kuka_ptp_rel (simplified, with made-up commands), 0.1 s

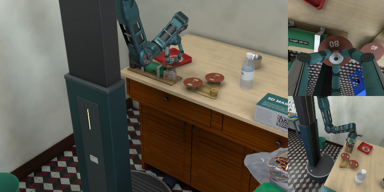R joints 13 9 110 42 -107 116, 432 -6 123, 0 0 -100, -36 -93 0, 29, tips 0 -23 152, 20 12 151, -20 12 152. Torso joints 739. Base. Camera -1111 -1014 1014, 68 52 -51, 59 -80 -3

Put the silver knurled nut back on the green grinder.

PTP_REL {A1 -0.23, A2 -0.83, A3 1.10, A4 -1.50, A5 2.49, A6 3.55}
GRIP(14.4)
